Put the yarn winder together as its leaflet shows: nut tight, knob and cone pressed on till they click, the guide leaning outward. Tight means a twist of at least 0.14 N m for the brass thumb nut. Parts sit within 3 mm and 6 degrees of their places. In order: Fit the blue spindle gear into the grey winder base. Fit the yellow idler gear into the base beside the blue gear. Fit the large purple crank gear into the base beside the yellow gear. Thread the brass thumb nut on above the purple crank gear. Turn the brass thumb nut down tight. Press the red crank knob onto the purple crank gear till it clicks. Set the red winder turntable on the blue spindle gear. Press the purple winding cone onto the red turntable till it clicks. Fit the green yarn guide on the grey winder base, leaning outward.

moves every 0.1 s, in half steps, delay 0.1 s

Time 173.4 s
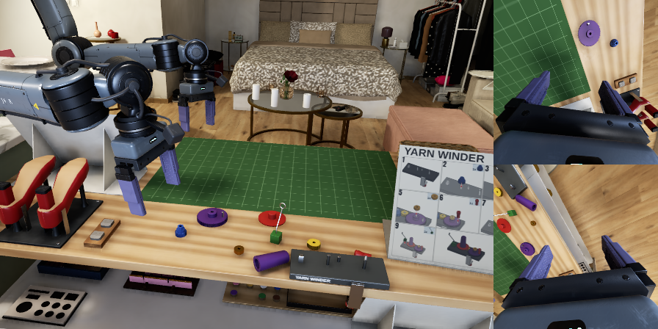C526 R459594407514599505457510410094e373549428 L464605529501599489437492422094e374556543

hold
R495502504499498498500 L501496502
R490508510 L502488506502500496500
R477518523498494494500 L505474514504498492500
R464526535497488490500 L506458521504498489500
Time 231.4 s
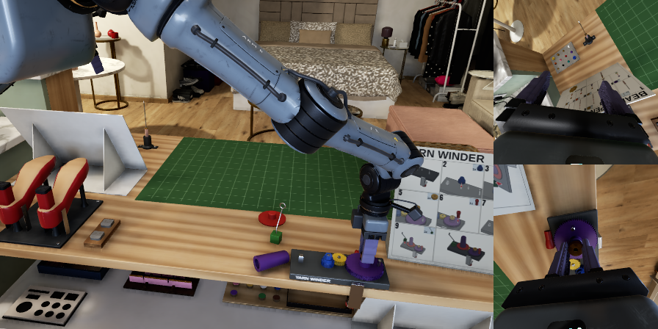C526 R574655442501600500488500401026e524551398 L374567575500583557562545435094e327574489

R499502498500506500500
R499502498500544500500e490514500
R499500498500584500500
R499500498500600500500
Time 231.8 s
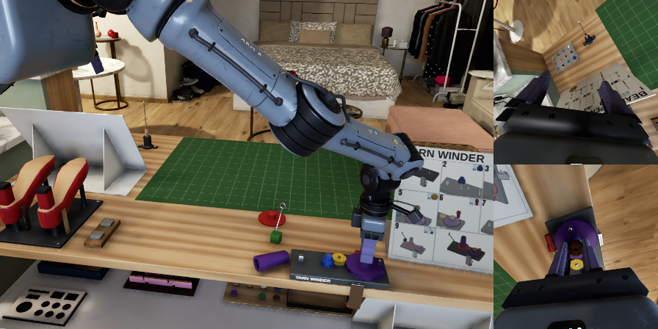C526 R574655442501600500457500410026e522554398 L374567575500583556561545435094e327574489

R499500498500604500500
R499500498500604500500
R499500498500604500500
R499500498500604500500
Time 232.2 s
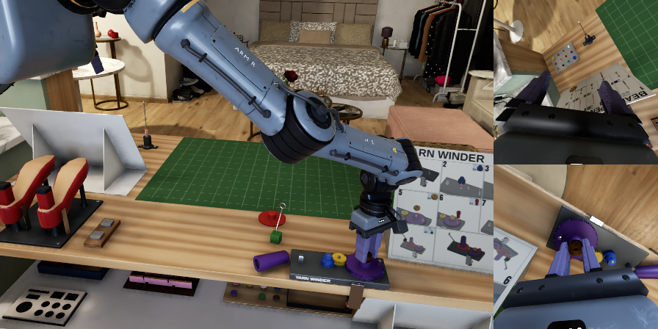C526 R574655442501600499409500459026e520556399 L374567575500583557562545435094e327574489

R499500498500604500500e477526503
R499500498500604500500
R499500498500604500500
R499500498500604500500
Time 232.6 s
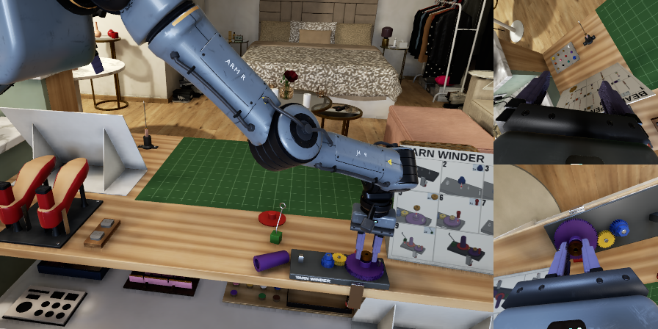C526 R574655442500600499411500546026e514562400 L374567575500582557561545435094e327575489

R499500498500604500500
R499500498499602498500
R499500498499604498500
R499500498502604499500
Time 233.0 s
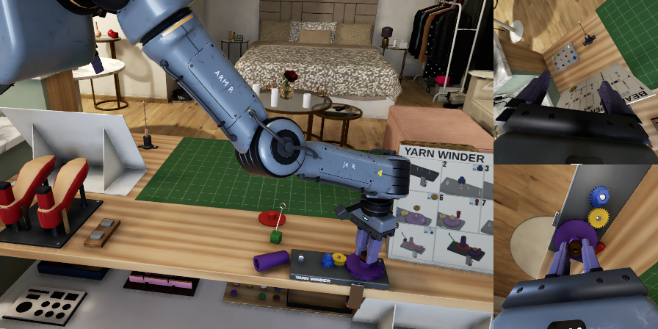C526 R574655442500600499472501596026e508568402 L374567575500582557562545435094e327575489

R499500498500604500500
R499500498500604500500
R499500498500604500500
R499500498500604500500
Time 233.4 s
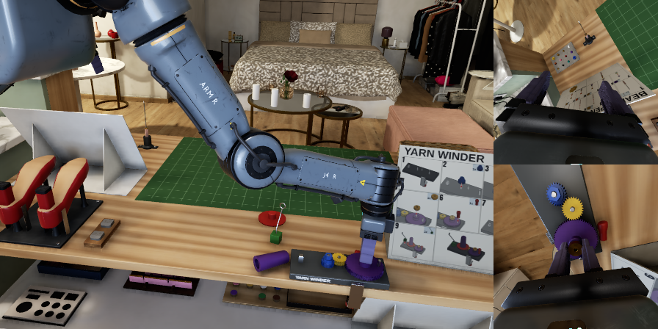C526 R574655442500600500549500587026e499573405 L374567575500582557562545435094e327575489

R499500498500604500500
R500500497500604500500
R499500498500604500500
R499500498500604500500
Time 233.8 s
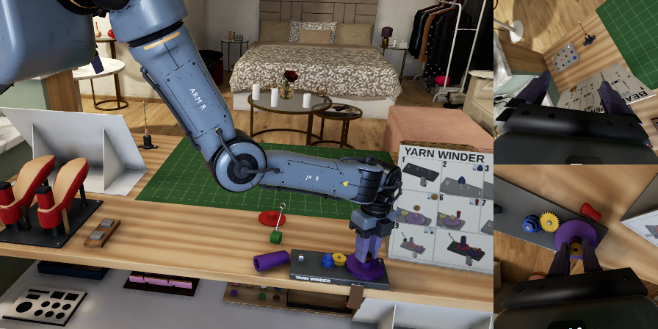C526 R574655442500600500597500525026e493576410 L374567575500582557562545435094e327575489

R499500498500596500510
R499500498500564500508
R499502498500530500500
R499502498500510500500
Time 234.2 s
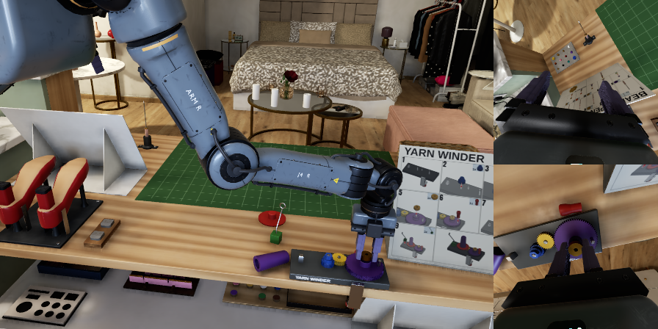C526 R574655442500600500597500475026e491577413 L374567575500582557561545435094e327575489

hold
hold
hold
hold
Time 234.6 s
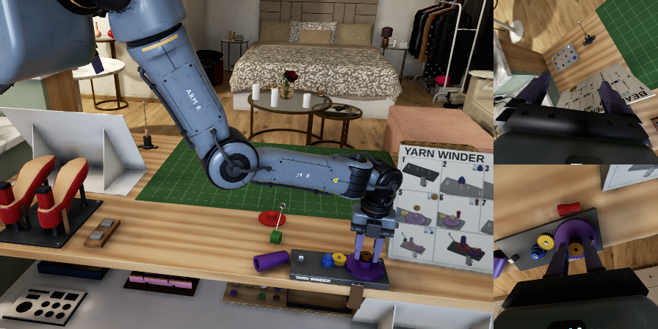C526 R574655441499600500597501474034e491577413 L374567575500583556561545435094e327575489

R501498502
hold
hold
hold
R500500500500456500500
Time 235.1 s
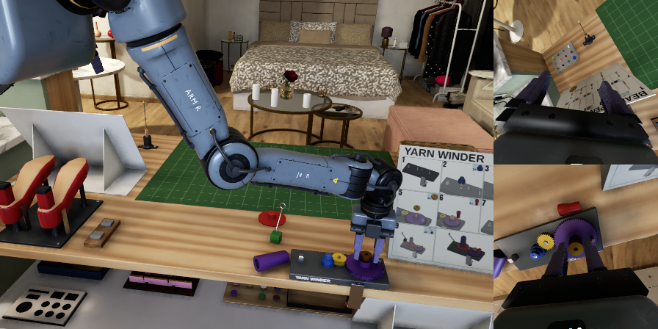C526 R574655442500600500597500475034e491577413 L374567575500583556561545435094e327575489

R500500500500410500500
R502500499500396500500e519494473
R502500499500396500500
R502500499501394502500
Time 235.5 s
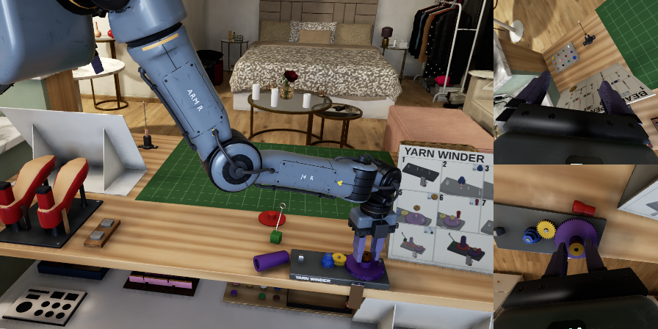C526 R574655442500600499593500537034e494576408 L374567575500583556561545435094e327575489

R498500501501396502500
R501498502501396502500
R500500500501396502500
R502500499501396502500e541474481
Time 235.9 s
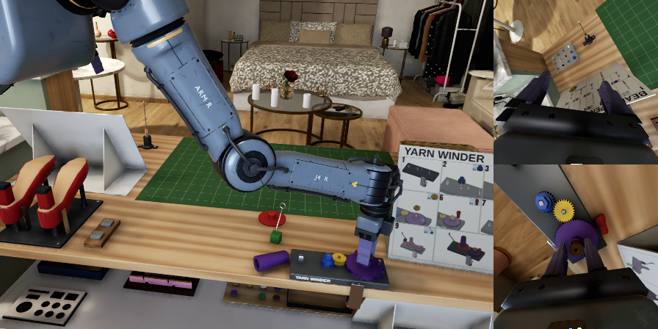C526 R574655442500600499536501593034e501572404 L374567575500583556561545435094e327575489

R499500498500396500500
R500498500500396500500
R500500500500398503500
R503500500500398503500
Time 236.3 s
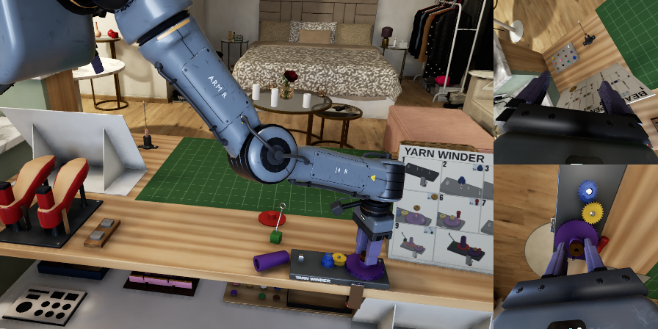C526 R573655442500600499457501590034e509566401 L374567575500583556561545435094e327575489

R503498500500396500500
R500500500500396500500
R499500498500396503500
R500498500500396503500
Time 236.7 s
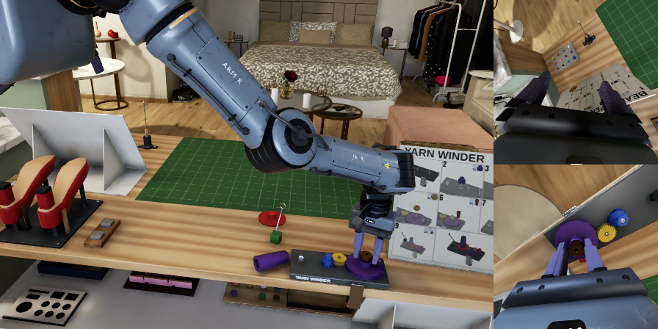C526 R574655441500600499405501532034e516561399 L374567575500583556561545435094e327575489

R501498502500396500500
R500500500500396500500
R500500500501396502500
R501500502501396502500
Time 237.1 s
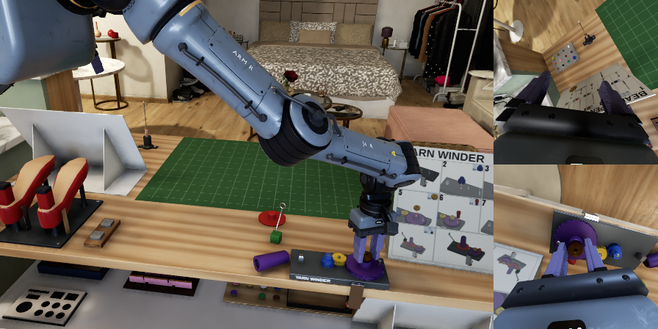C526 R574655441501600499412500453034e520556399 L374567575500583556561545435094e327575489

R500500500500396500500
R500500500500396500500
R500500500500402500500
R501498502500440500500
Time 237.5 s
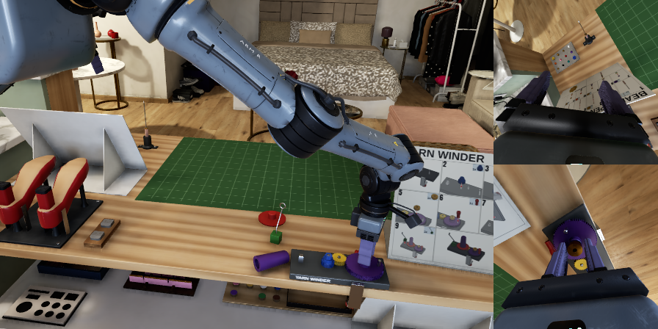C526 R574655441501600499472500404034e524552398 L374567575500583556561545435094e327574489

R500500500
hold
R499500498500500500466
R500500500
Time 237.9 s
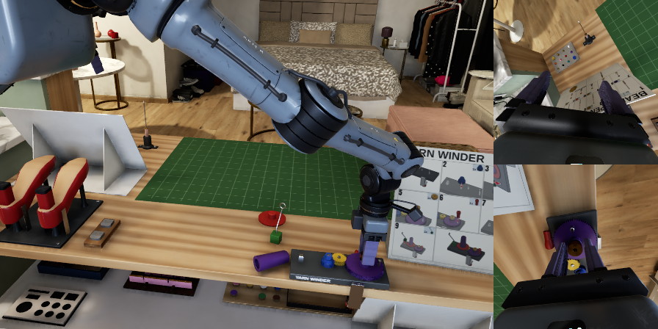C526 R574655441501600500489500401034e524551398 L374567575500583556561545435094e327574489

hold
hold
hold
hold
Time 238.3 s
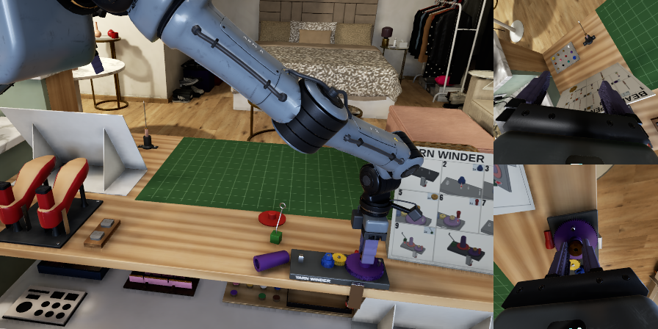C526 R574655442501600500489500401026e524551398 L374567575500583556562545435094e327574489

R499500498500508500500
R499500498500546500500
R499500498500584500500e486518501
R499500498500600500500
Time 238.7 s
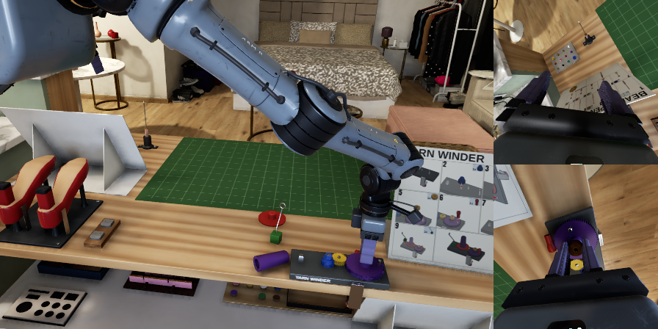C526 R574655442501600500457500410026e522553398 L374567575500582557561545435094e327574489

R499500498500604500500
R499500498500604500500
R499500498500604500500
R499500498500604500500
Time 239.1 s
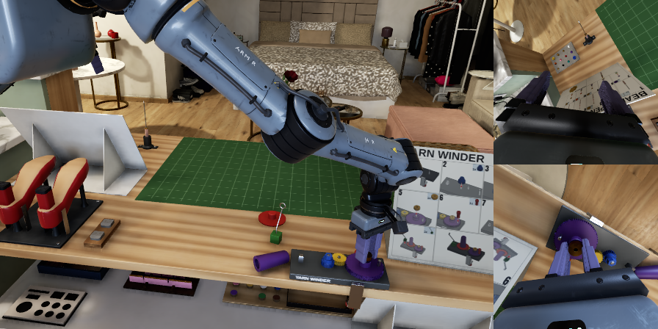C526 R574655442500600499405500468026e519557399 L374567575500583556562545435094e327574489

R499500498500604500500e477524500
R499500498500604500500
R499500498500606500500
R499500498500606500500
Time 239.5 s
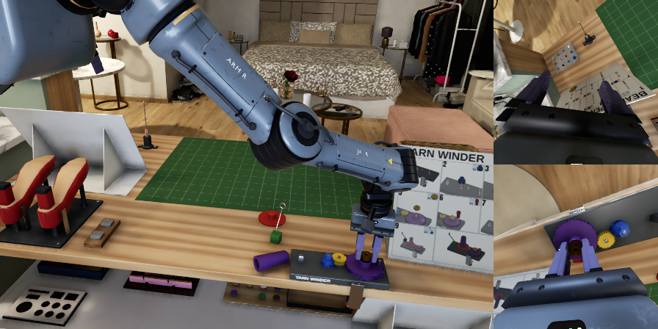C526 R574655442500600499411500546026e514562400 L374567575500583557562545435094e327575489

R499500498500604500500
R499500498499604498500
R499500498499604498500
R499500498500604500500
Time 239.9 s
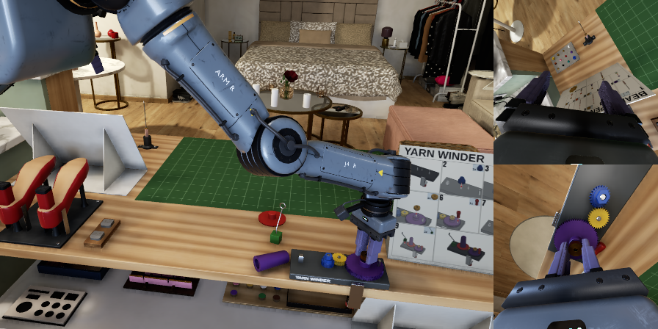C526 R574655442500600499471501596026e508567401 L374567575500582557561545435094e327575489

R499500498500604500500
R499500498500604500500
R499500498500604500500
R499500498500606500500
